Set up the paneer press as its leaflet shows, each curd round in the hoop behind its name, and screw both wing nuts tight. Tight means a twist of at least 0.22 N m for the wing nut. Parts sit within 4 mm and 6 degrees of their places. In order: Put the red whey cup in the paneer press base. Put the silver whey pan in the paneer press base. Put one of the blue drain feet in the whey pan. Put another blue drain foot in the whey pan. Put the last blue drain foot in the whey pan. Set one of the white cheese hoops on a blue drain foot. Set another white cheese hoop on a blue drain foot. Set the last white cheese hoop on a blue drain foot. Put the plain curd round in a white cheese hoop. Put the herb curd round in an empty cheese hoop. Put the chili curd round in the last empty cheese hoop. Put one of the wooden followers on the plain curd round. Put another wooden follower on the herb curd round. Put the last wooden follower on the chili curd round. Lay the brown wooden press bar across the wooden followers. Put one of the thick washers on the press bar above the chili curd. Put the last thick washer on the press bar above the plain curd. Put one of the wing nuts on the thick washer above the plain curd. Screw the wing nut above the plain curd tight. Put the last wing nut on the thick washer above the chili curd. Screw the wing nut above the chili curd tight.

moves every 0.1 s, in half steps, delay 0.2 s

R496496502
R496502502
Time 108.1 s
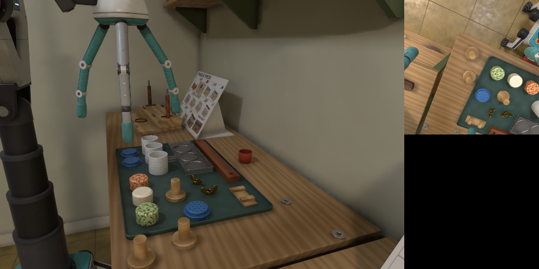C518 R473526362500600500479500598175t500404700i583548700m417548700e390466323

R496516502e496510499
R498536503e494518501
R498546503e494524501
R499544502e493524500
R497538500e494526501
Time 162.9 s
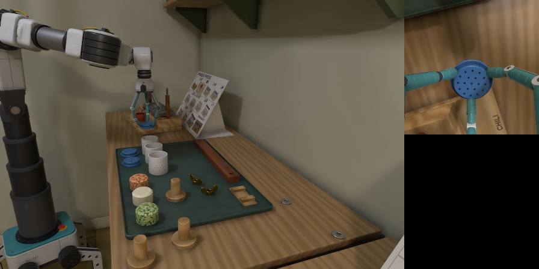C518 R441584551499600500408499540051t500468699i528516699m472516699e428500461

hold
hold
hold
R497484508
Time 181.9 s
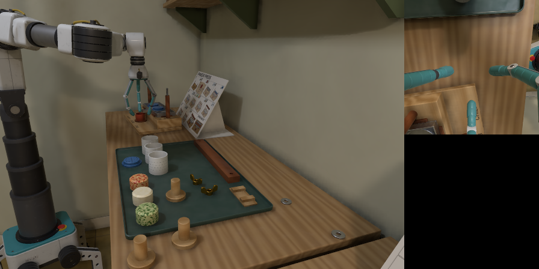C518 R436570543499600501403499524063t500462700i533518699m467519699e425496454

R505494364
R505496364
R505498364
R505504364e398464413
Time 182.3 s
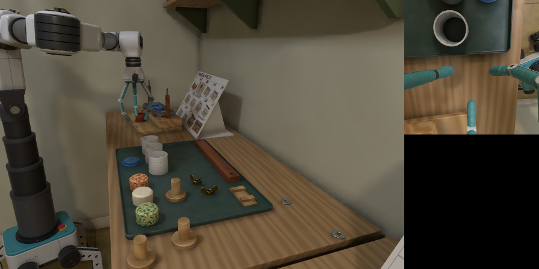C518 R437569520500600501403499524063t500462700i533518699m467519699e412491434

R504512366498500499500
R506528370
R505546376
R504570397
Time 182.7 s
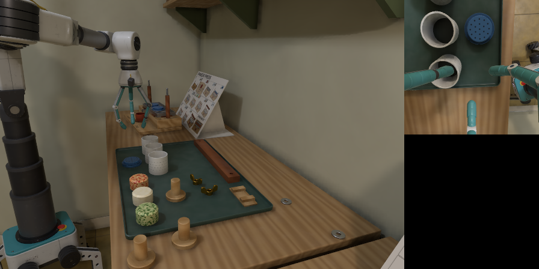C518 R439571497500600501403500524063t500462700i533518699m467519699e395484419

R502584421
R501580454e492502497
R499564477
R497536493
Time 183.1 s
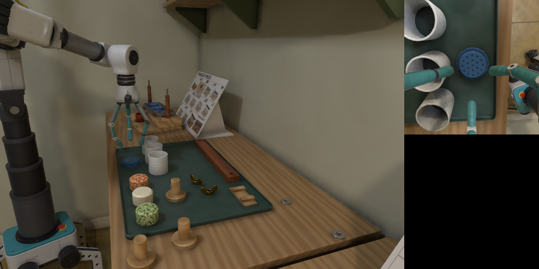C518 R440583480499600500403499524063t500462700i533518699m467519699e384480413

hold
hold
hold
R498504503
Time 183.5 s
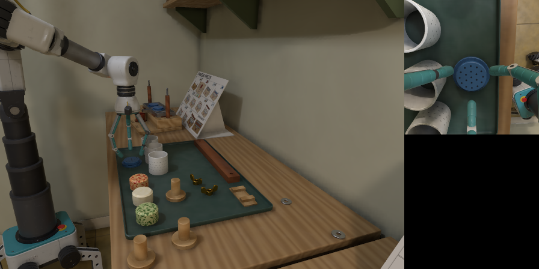C518 R440589478500600500403500524063t500462700i533518699m467519699e385481413

R498512503
R498522503
R499528502
R499528502
R497524500
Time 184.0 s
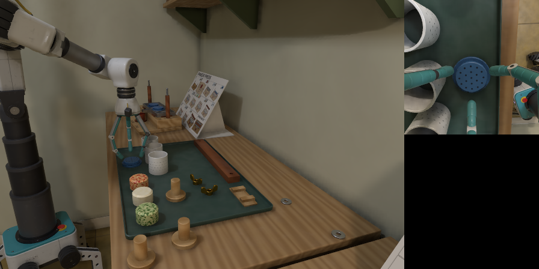C518 R440591478500600500403500524063t500462700i533518699m467519699e386481414

R497516500
R499510502t500503500i498499501m502499501
Rt500505500i496498501m504498501
R497502500t500506499i496498500m504498500
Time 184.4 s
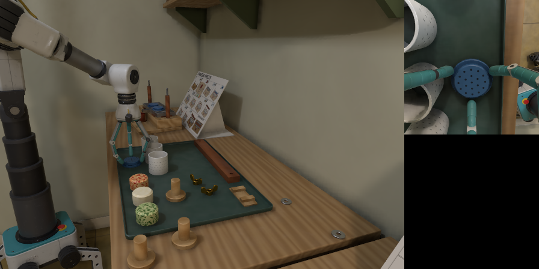C518 R440596478500600500403500524063t500462700i533518699m467519699e387482415

Rt500506500i495498500m505497500
Rt500505500i495497500m505497500
Rt500501500i498499500m502499500
Rt500506498i491495498m509495498
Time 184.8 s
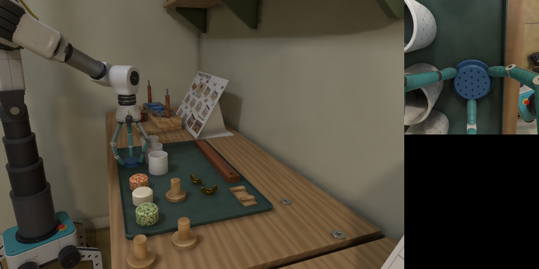C518 R440597478500600500403500524055t500468700i530517700m470517700e388482415

Rt500511497i484491496m515491496
Rt500514496i481489494m519489494
Rt500509498i487493497m513493497
Rt500506499i491495498m509495498
R497492500t500507499i491495498m509495498
R497478500t500508498i490494498m510494498
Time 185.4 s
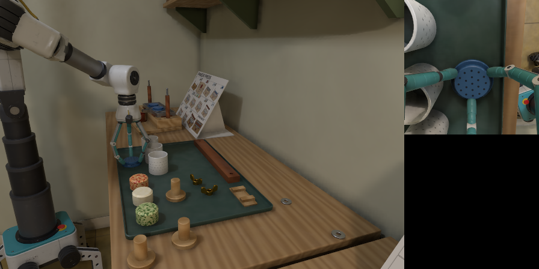C518 R440597478500600500403500524051t500469699i528516699m472516699e388482415

R499448502t500510498i488493497m512493497
R498412503t500511498i487493497m514492497
R496394509t500512497i485492496m515491496
R494396523t500513497i483491496m517490496e479498488
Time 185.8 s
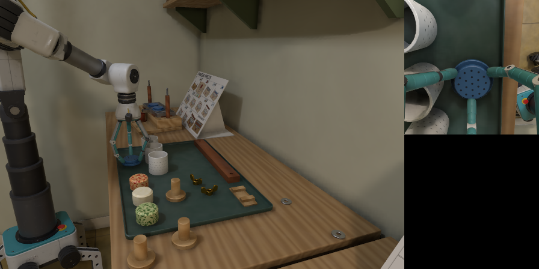C518 R440594478500600500403500524052t500469699i529516699m472516699e387481414

R490412549
R489426585
R485440612
R483450628i483489495m517489495
